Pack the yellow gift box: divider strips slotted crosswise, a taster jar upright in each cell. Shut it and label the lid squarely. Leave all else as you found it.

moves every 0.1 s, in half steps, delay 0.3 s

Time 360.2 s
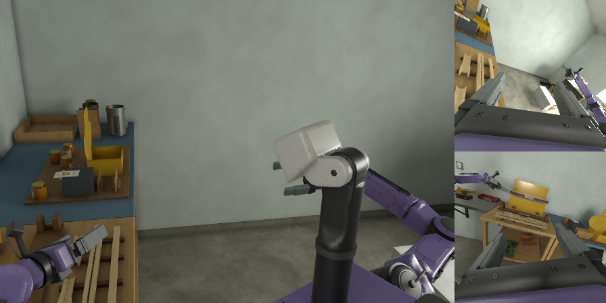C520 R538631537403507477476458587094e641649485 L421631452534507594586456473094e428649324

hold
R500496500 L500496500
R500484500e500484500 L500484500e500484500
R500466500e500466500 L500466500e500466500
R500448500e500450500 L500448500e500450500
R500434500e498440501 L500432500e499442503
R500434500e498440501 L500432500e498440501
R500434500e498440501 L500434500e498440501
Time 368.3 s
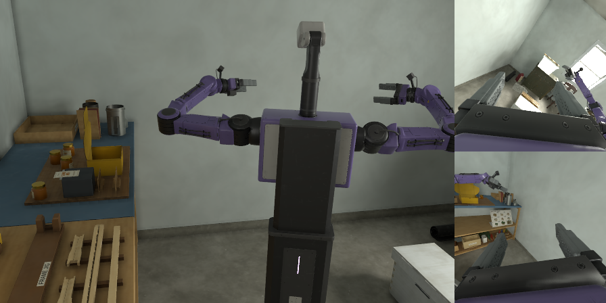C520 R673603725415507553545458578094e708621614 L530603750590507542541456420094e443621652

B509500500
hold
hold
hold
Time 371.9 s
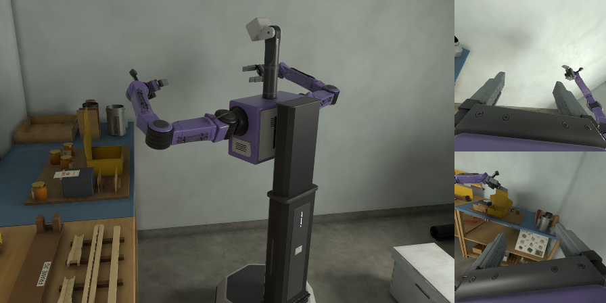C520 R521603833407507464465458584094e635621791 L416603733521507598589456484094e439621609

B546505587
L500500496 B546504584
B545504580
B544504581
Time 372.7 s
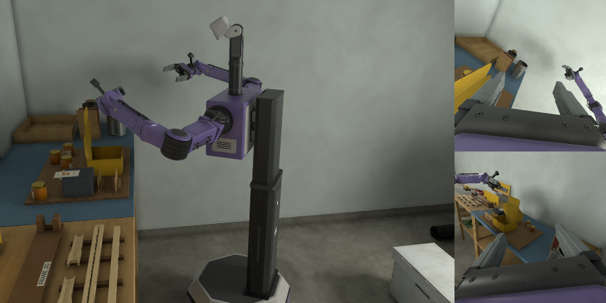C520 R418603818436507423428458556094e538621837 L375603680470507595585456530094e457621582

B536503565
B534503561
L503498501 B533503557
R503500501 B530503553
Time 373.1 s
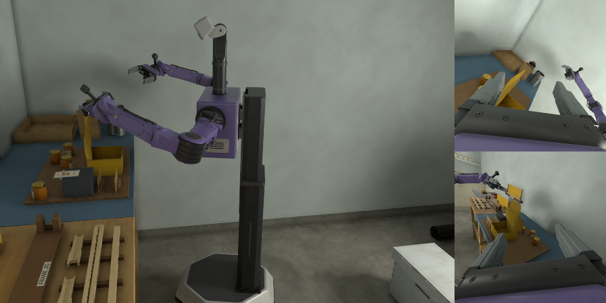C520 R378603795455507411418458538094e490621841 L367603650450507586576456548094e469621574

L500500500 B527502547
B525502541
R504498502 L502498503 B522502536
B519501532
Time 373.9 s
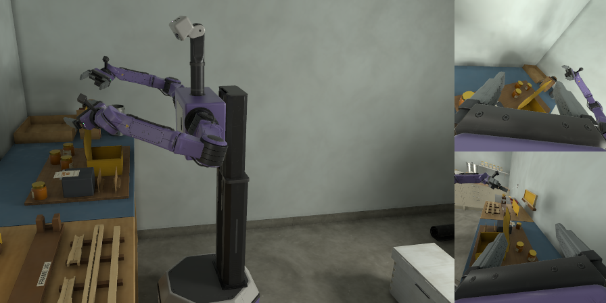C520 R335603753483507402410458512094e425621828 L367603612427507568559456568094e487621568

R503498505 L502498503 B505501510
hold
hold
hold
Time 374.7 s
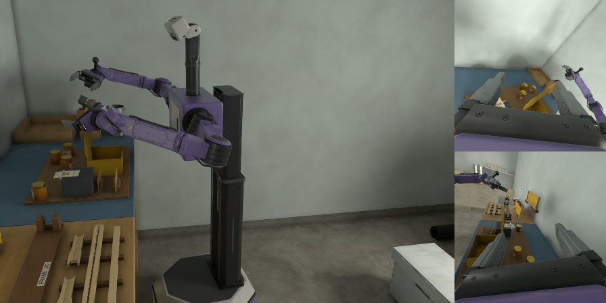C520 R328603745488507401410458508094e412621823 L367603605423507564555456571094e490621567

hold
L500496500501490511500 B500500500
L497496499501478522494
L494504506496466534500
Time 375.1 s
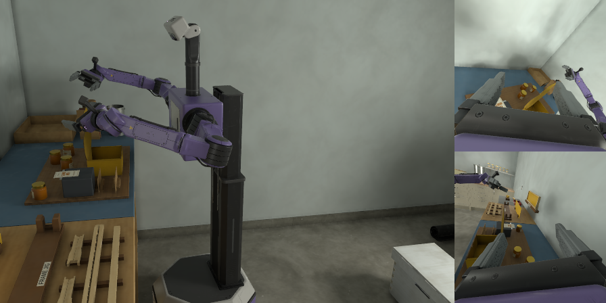C520 R328603744489507401410458507094e412621823 L368603604423507563555456571094e491621567

L494516515490458543482
L495536524482458538500
L497550527477460529500
L496558530474464519500
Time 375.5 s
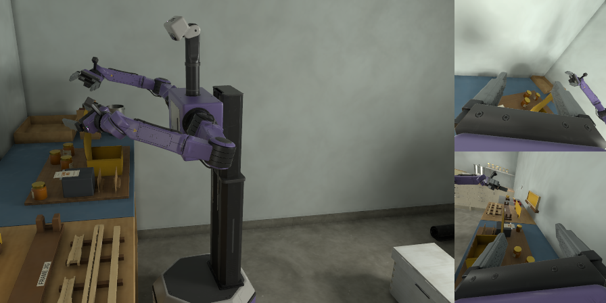C520 R328603744489507401410458507094e412621823 L367603605416498554551463577076e494623568

L496562534470472512483
L497568539465478504500
L497574543461484497500
L498578545460488490485
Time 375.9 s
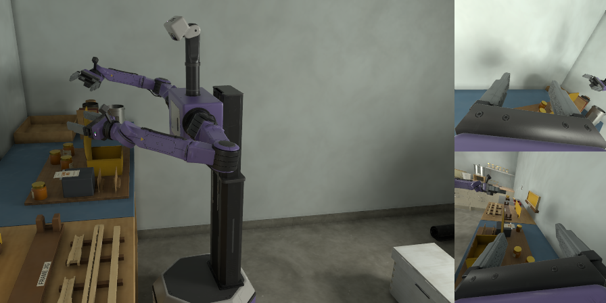C520 R328603744489507401410458507094e412621823 L366609608408489539540478589076e498626569

L498578545458496482500
L500574544455502477500
L500572541454508471489
L502572545451514466500
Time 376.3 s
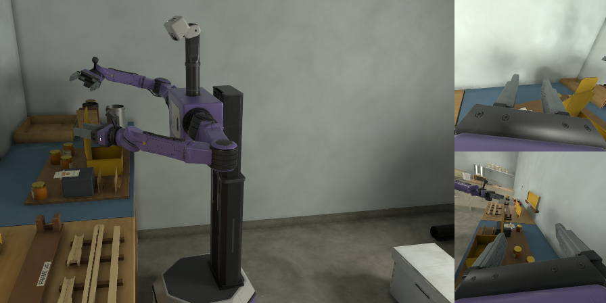C520 R328603744489507401410458507094e412621823 L366621615405496530530498595044e497625569

L505572545447520459492
L506574547444524454500
L509574548444528449495
L512570546445532448500
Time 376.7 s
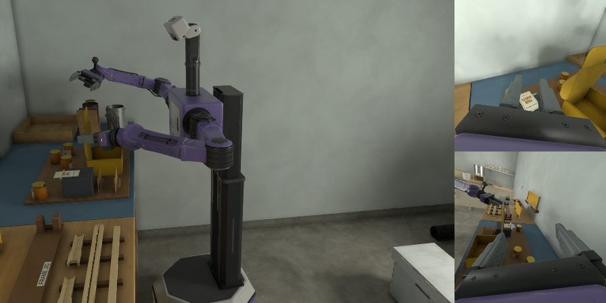C520 R328603744489507401410458507094e412621823 L365632621407518531534516593025e493624568

L513568543444532446496
L514566540446532445500
L513564539446532445500
L513562536448532444500
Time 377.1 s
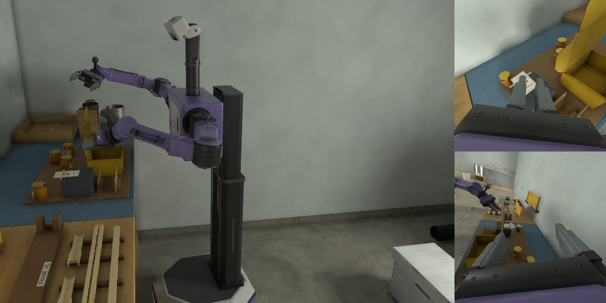C520 R328603744489507401410458508094e412621823 L366643628420550533552531580016e483622566

L514560533450532443497
L515556531451534442500
L515552526454536443500
L516548523457538444500
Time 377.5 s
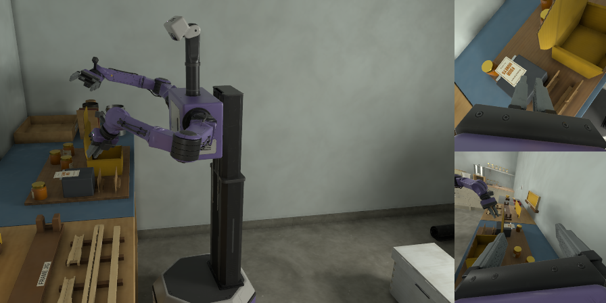C520 R328603744488507401410458508094e412621823 L368653634444579526573532560013e467617567

L515542519461538444500
L514534513468536447500
L514524508474530455500
L509514504485520469500
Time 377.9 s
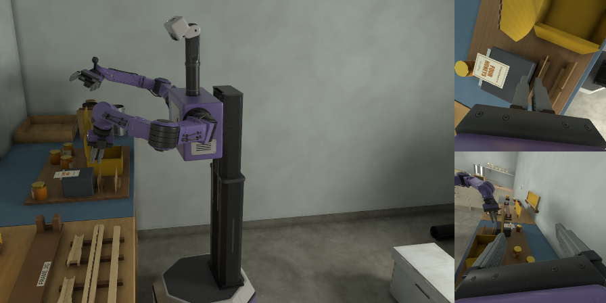C520 R328603744488507401410458508094e412621823 L370661638474596513591519537013e448610573

hold
hold
L502500499499502498500
L502500499
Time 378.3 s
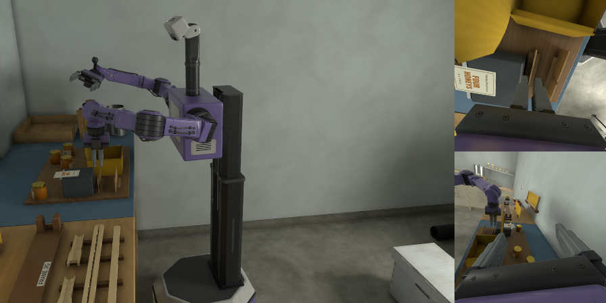C520 R328603744489507401410458508094e412621823 L372665640498600502598501521013e436604582

hold
L500502500
L501514497
L501532497
L501546497499500498500
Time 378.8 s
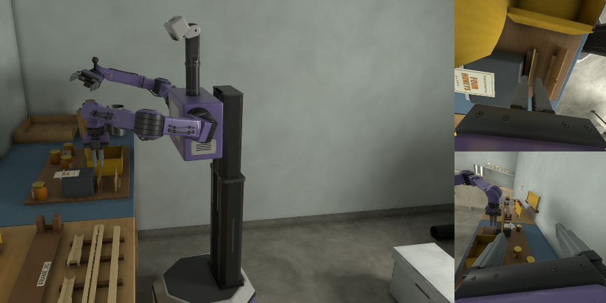C520 R328603744489507401410458507094e412621823 L372665640500600501598500520013e434604583

L501552497
L499548498
L500540500
L500526500
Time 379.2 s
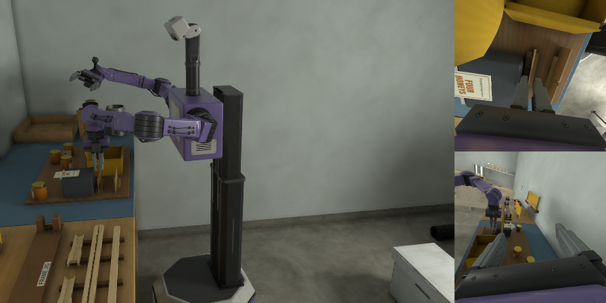C520 R328603744489507401410458507094e412621823 L373670640500600501598500520013e434605582

L500514500501500502493
hold
hold
hold
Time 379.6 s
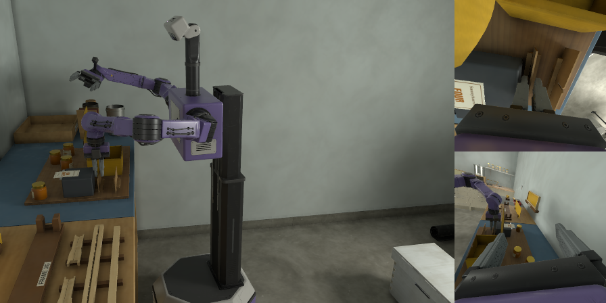C520 R328603744489507401410458507094e412621823 L372676639501600501598499520011e433608582

L499476498
L500452500
L500436500500494500500
L506438503500486500500
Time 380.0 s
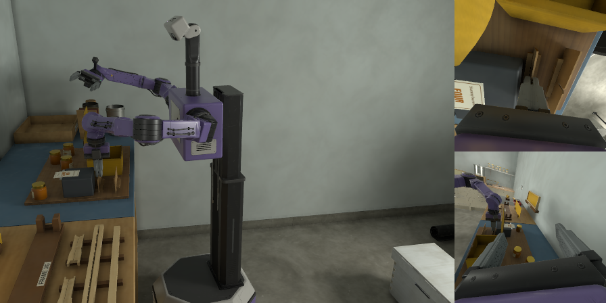C520 R328603744489507401410458507094e412621823 L372676639500600501598500520003e433608582

L516446505498470501500
L526454506499454498500
L536458507500440500500
L543462508500430500500
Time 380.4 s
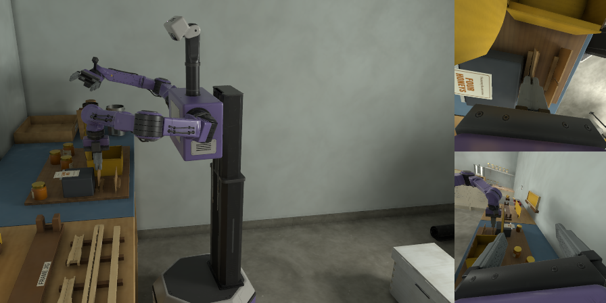C520 R328603744489507401410458507094e412621823 L373667640500600501597500523003e434605582

L546468508500424500500
L543476508500422500500e518504487
L533486506500422500500
L525496504500422500500
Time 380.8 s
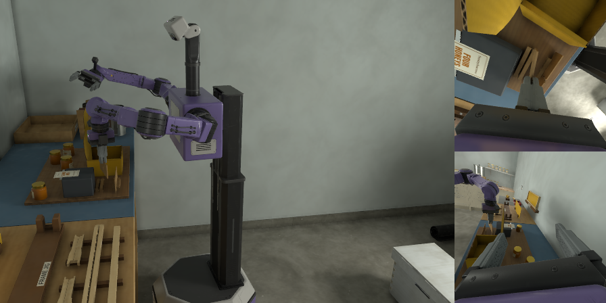C520 R328603744489507401410458507094e412621823 L378661641499600501585500552003e437602581

L520498503500422500500
L517500502500422500500
L518498504500422500500
L516498505500422500500
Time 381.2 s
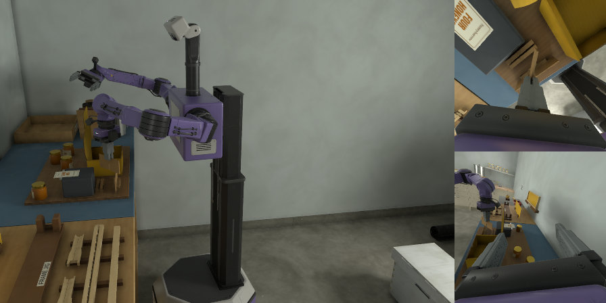C520 R328603744489507401410458507094e412621823 L383659642499600500557500582003e440603579

L516498505500422500500
L516498505500426500500
L515502503500436500500
L511506503500450500500
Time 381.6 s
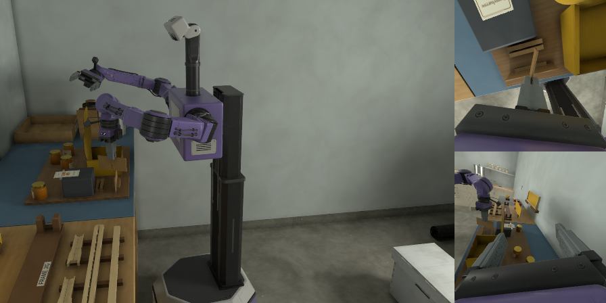C520 R328603744489507401410458507094e412621823 L386658642499600500524500597003e441604578

L505506502500468500500
L503504501
hold
hold
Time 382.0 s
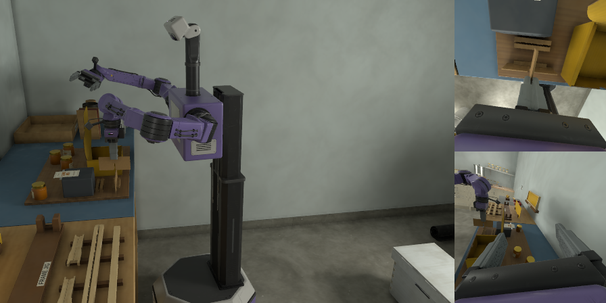C520 R328603744489507401410458507094e412621823 L388659643499600499485501599003e441605578

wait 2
L502510499
L501518497502498499500
L501528497
L501534497
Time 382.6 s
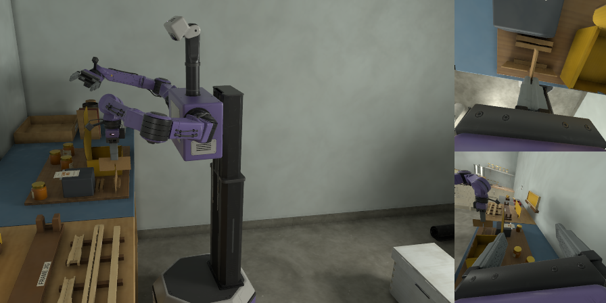C520 R328603744489507401410458507094e412621823 L388659643499600499481501598003e441605578

L500544500
L500552500
L500552500
L500546500
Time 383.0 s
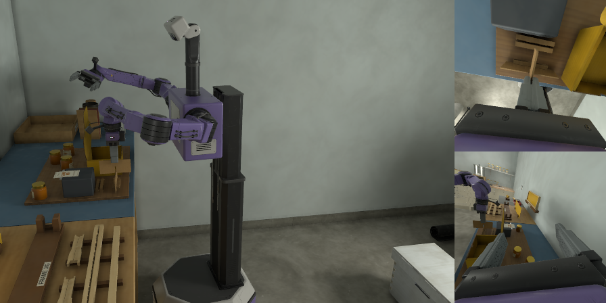C520 R328603744489507401410458507094e412621823 L388663642500600500480500598003e441607577

L500530500
L500516500501500502527
hold
hold
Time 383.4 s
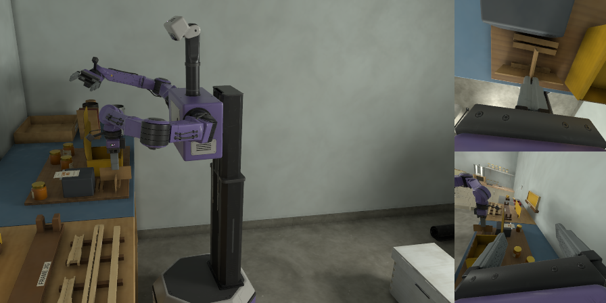C520 R328603744489507401410458507094e412621823 L388670642500600500480500598003e441610577

hold
hold
hold
hold
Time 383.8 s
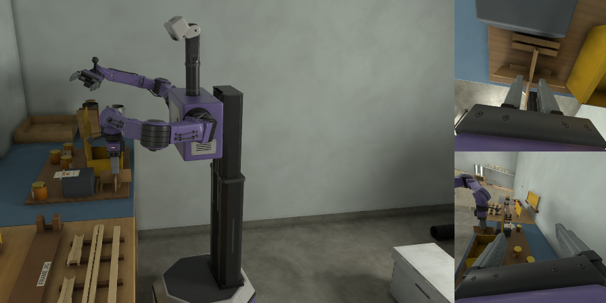C520 R328603744489507401410458507094e412621823 L388672642499600500480500598030e441611577

hold
hold
hold
hold
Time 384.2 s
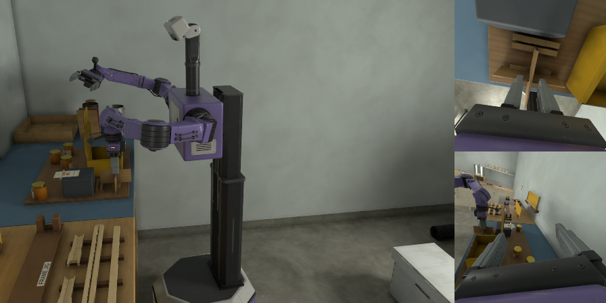C520 R328603744489507401410458507094e412621823 L388672642499600500480499598030e441611577

R497496499492510502500 L500474500
R493496495483522503500 L500452500500502500500
R485502490473538501500 L501446497501508502500
R479512482469552497495 L502458495504518507500e518494492
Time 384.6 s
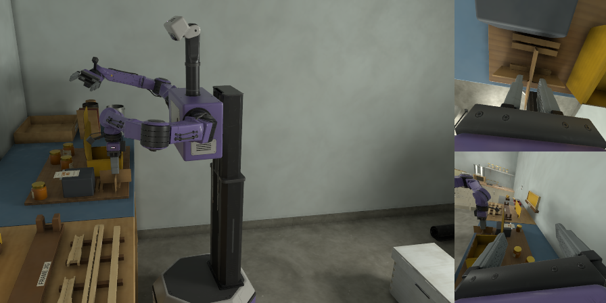C520 R328603744489507401410458507094e412621823 L388672642499600500480499598030e441611577

R470532471466560492500 L500478488507534512500
R464550461469564485495 L501492481511548519503
R457574448473564476500 L499502478515560522500
R455592441480562465493 L499506478517566525500
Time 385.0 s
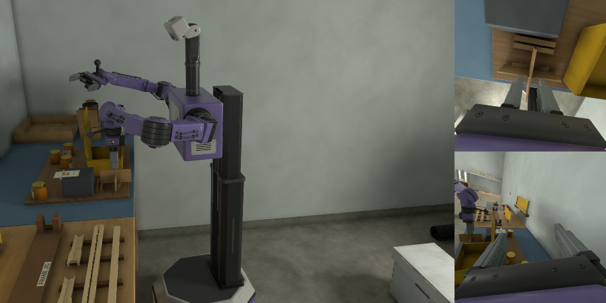C520 R326603743473496404413459526089e416627825 L388666642498600501483499599030e442608576

R458600441492552461500 L500508484516564523500
R464598445504540459500 L500506491513556523500
R467594445511528459495 L498504497512550521500
R470592443520520459500 L500502500511550519503
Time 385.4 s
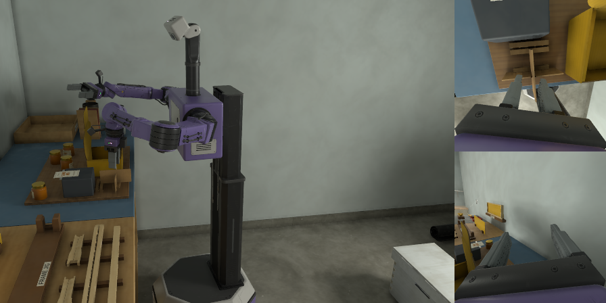C520 R320612735442486419424474559077e420633826 L388665639489599510512492599033e450611572

R473592440528514456500 L498500501511550519500
R474594437533510454496 L499500503512554521500
R475602431539506448500e409440445 L499498503513560523500
R474610425544506443500 L501498502514566524500
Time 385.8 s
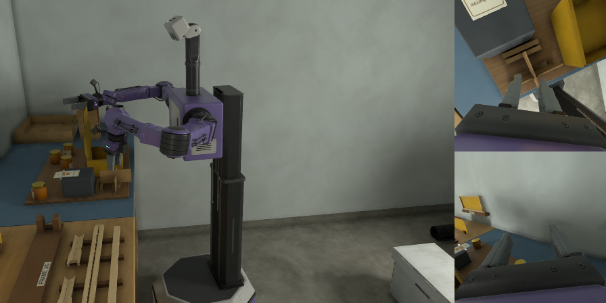C520 R314626727427502432432488572072e414625824 L388666638482596521541488590036e458615569

R473618419546506439500 L503496498514572524500
R471622416545508438500 L504498495516574523500
R473620419543508439500 L507500492516574523500
R478610428540508441497 L507504492515570522500
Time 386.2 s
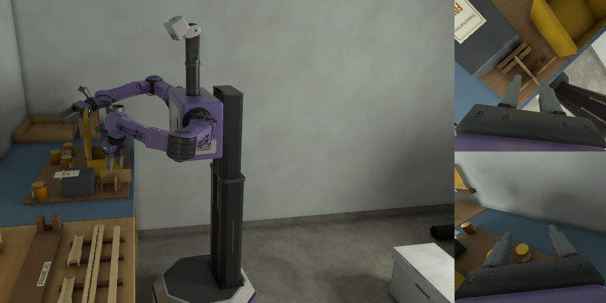C520 R309641717428533439433492574068e400616817 L388666639480592533568489573036e464617567

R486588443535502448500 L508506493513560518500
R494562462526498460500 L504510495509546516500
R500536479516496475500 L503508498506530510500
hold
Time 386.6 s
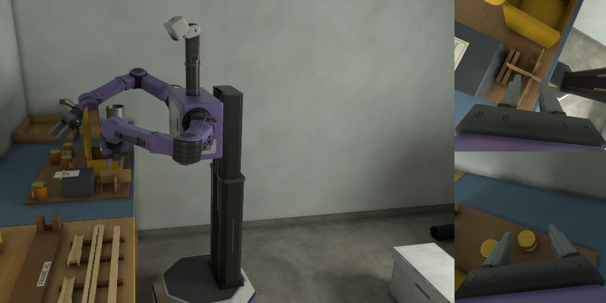C520 R304660705443568453434496575065e383604797 L389665638484587547591495540036e468619566

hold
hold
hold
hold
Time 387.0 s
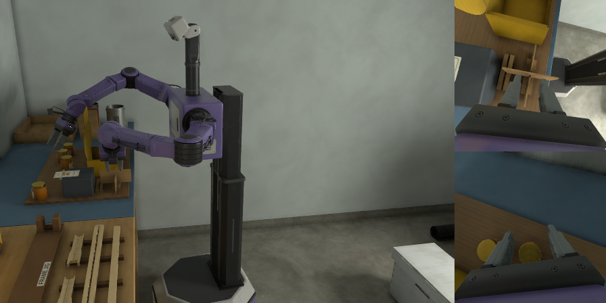C520 R304668700457581461433499574065e377603786 L389667637489584553598500521036e469620566

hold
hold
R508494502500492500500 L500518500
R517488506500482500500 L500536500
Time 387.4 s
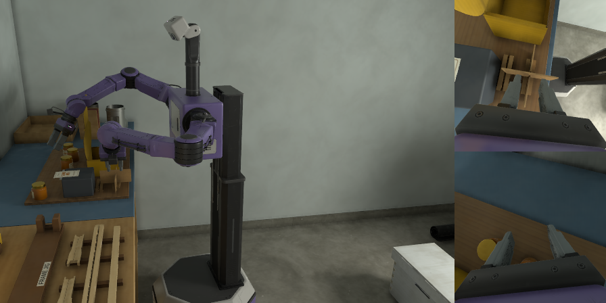C520 R304668700457582462433500574065e377603786 L389667637489584554598500520036e469620566

R531488515499466498500 L500550500
R542492522499454498500 L500552500
R545496523499442498500 L501546502
R544496521500436500500 L501536502
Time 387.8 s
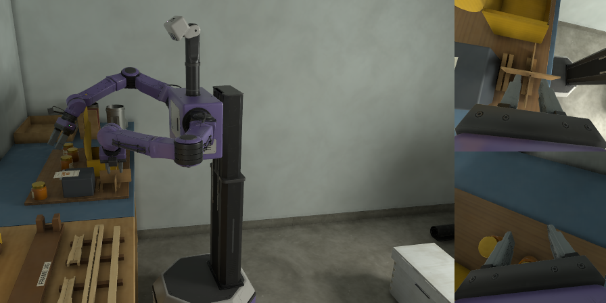C520 R305667700459582460429499570065e377603787 L389670637489584554598500520036e468621566

R545496518500432500500 L500524500
R547498517500430500500 L499512498500500500470
R548498519499432498500
R549502518499434498500
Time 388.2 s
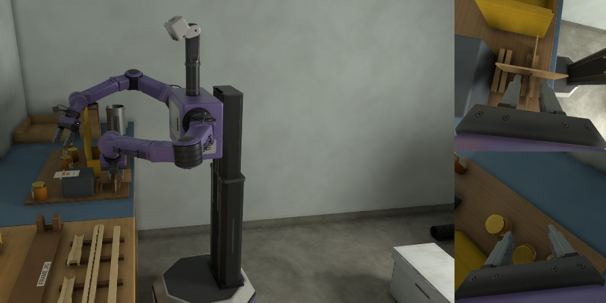C520 R312666704473582450412500547065e380606793 L389677637489584554598500520036e468622566

R541506516497444499500
R532512512497456499500
R520510507
R511508503500486500500
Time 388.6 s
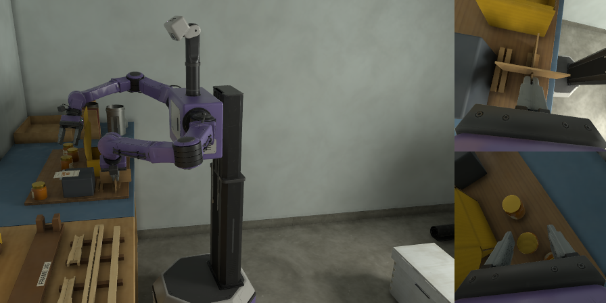C520 R318666706490582444402500517065e381610797 L389677637489584554598500520003e468623566

hold
hold
R500500500
hold
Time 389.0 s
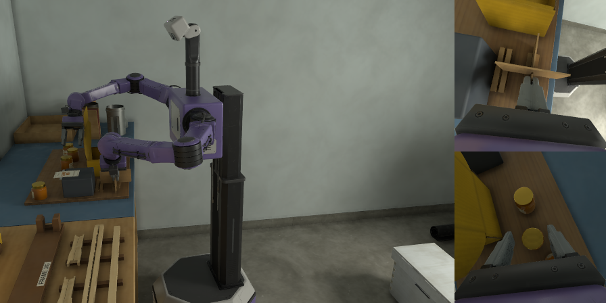C520 R322668708501582442400500498065e381611797 L389677637489584554598500520003e468623566

L501500502
L501480502
L501458502
L498434501
L499422503
L493414513e486482503
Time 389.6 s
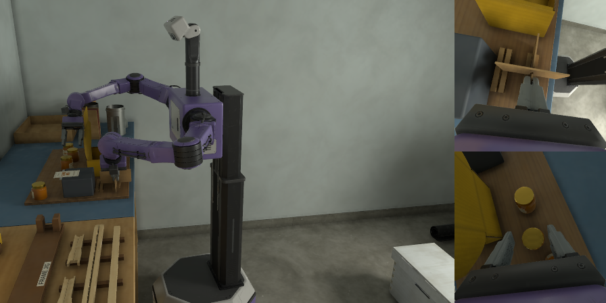C520 R322668708502582443400500498065e381611797 L389676637489584554598500520003e468623566

L487412526e469484506
L479422544e450484510
L474438563e437476515
L463460590e414478523
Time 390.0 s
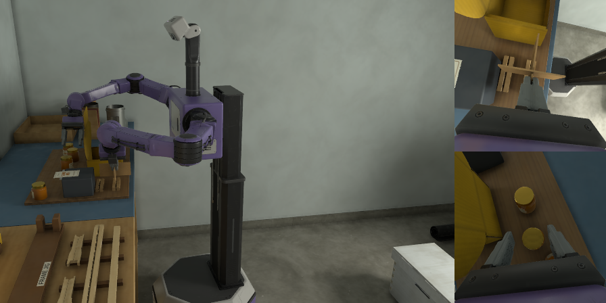C520 R322668708502582443400500498065e381611797 L389665638489584553598500520003e468620566

L454476613500500500500
L446490632
L442498641
L438500643
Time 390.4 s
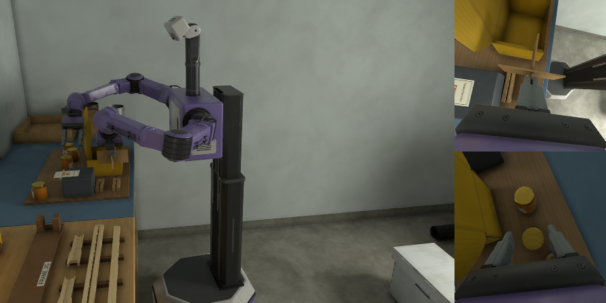C520 R322668708502582443400500498065e381611797 L384655648489584553598500520003e459617568

L437500637
L446502616
L458506588
L473508554
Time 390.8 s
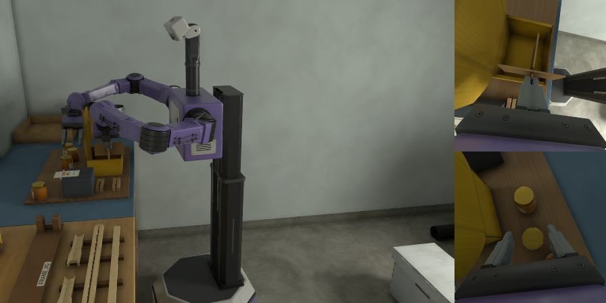C520 R322668708502582443400500498065e381611797 L375655669490584553598499520003e440614576

hold
hold
hold
hold
